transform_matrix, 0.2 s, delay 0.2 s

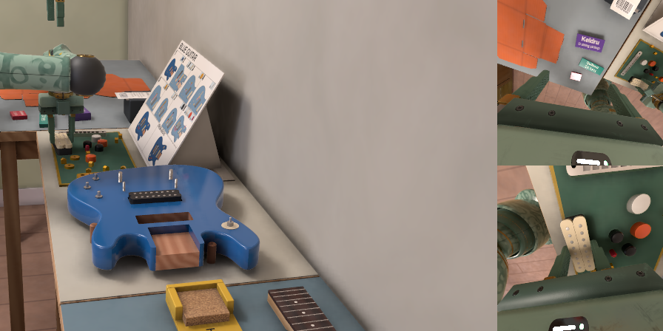R 415 -34 31, -1 0 -100, 100 -9 -1, 39. L 490 320 292, 0 0 -100, 0 -100 0, 110. Base. Camera -8 -1820 627, 46 82 -34, 88 -47 7
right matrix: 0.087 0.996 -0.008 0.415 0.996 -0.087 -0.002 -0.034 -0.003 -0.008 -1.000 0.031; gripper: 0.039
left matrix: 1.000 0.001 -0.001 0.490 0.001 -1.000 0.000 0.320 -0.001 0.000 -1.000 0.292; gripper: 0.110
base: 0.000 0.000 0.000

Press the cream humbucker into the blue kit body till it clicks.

right matrix: 0.096 0.995 -0.009 0.415 0.995 -0.096 -0.002 -0.034 -0.003 -0.009 -1.000 0.042; gripper: 0.031
